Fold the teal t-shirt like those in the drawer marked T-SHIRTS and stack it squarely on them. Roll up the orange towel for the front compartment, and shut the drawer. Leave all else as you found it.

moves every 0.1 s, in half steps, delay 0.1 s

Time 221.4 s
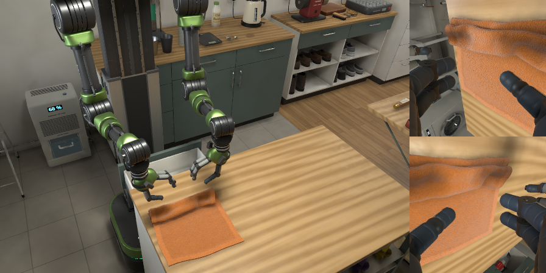C538 R468736464557577529560437550050t500466645i512533647m488533647e397690527 L501735481443577471575563519050t500534646i512467647m488467647e492690575

R498492508487460500500t500499500i500501500m500501500 L496492507492542489500t500501500i500499500m500499500
R498494508486460502500i500501500m500501500 L496492507493540487500m500499500
R499494506486460502500t500499500 L497494505493540487500t500501500i500499500
R497494505486460502500i500501500m500501500 L497496505493540487500i500499500m500499500
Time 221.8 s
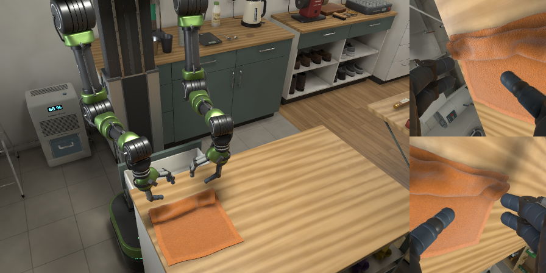C538 R468735465549580535546442567052t500465645i512534647m488534647e398690527 L501734482442580482581558497052t500535646i512466647m488466647e492690575

R498494504486460502500t500499500i500501500m500501500 L498496504493540487500t500501500m500499500
R498496504486460502500 L500498504494540486500i500499500
R499498502485458503500t500499500i500501500m500501500 L501498503492540485500t500501500i500499500m500499500
R499498502484460505500i500501500m500501500 L501498503492540485500m500499500
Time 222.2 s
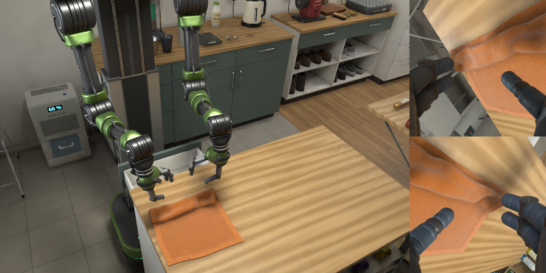C538 R467734466539583539529449581053t500464645i512534647m488535647e399690526 L501734483446583492582551476053t500536646i512465647m488465647e492690574

R500498500484460505500t500499500 L502498501495540484500t500501500i500499500
R500498500484460505500i500501500m500501500 L502498501495540484500i500499500m500499500
R499498497484460505500t500499500i500501500m500501500 L503498499496540482500t500501500m500499500
R500498496483460507500 L504498497496540482500i500499500
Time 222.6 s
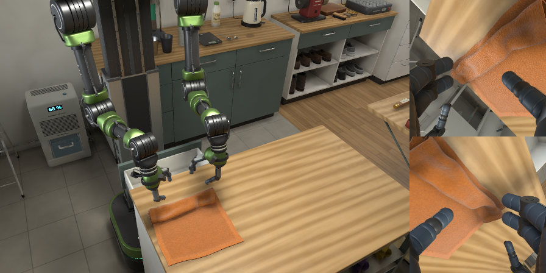C538 R467734465527588539510457590055t500463645i512535647m488535647e400690526 L501734483453588501578543455055t500537646i512465647m488465647e492690573

R501496494481460506500t500499500i500502500m500501500 L505496496496540482500t500501500i500499500m500499500
R502496492480462508500m500501500 L505496494497538480500m500499500
R503496490482462509500t500499500m500502500 L506496492497538480500t500501500i500498500m500498500
R505496491482462509500 L506496492497538480500
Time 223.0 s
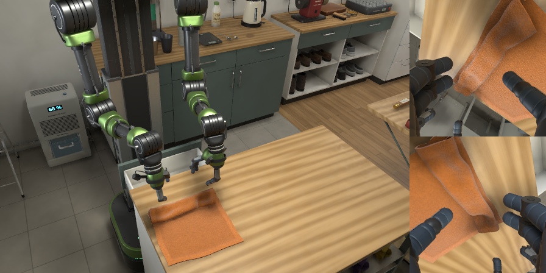C538 R467734464515593534491467594057t500463645i512537647m488536647e400690526 L503734482464593509570533437056t500537646i512464647m488464647e492689572

R504496488482462509500t500499500i500501500 L507496490497538480500t500501500
R505496487481462511500 L508496488496538478500t500501500
R506494485481462511500t500499500m500501500 L509494487496538478500t500501500i500499500m500499500
R506492485480462512500 L511492488497538476500t500501500
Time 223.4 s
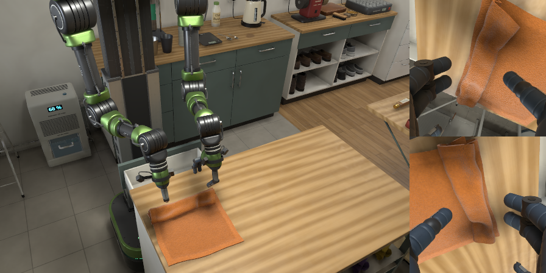C538 R468733461502597526472476593058t500462645i512537647m488537647e402689525 L504734480478597514558524422058t500538646i512463647m488463647e491689570

R506492485481466511500 L511492488498534477500
R505494489486476509500 L507494490499524484500
hold
hold
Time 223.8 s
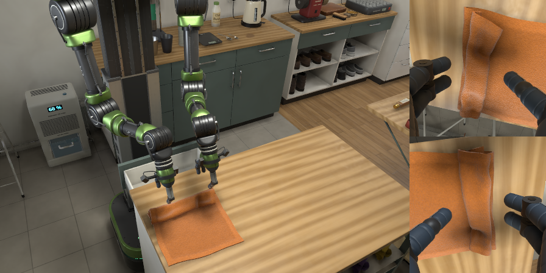C538 R469733459493598516457482588059t500461645i512537647m488538647e404689524 L506733478492598516545518413059t500539646i512462647m488462647e491689569

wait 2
R499500502
R497508501e500510500 L499508502e501508498
R497524501e500524500 L499522502e501524498
R499542502e500540500 L499542502e501540498
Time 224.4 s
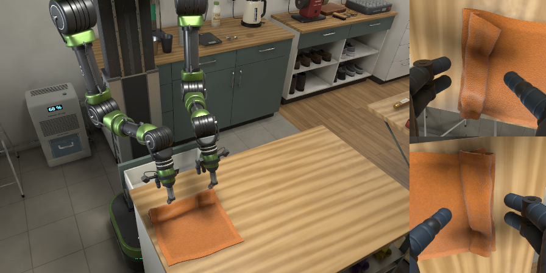C538 R469733458492598516456482588059t500461645i512537647m488538647e404689524 L506733478492598516545517412059t500539646i512462647m488462647e491689569

R499558502e500550500 L499558502e500550500
R499562502e500554500 L499564502e500554500
R499560502e500554500 L499560502e500554500
R499554502e500554500 L499554502e501554498
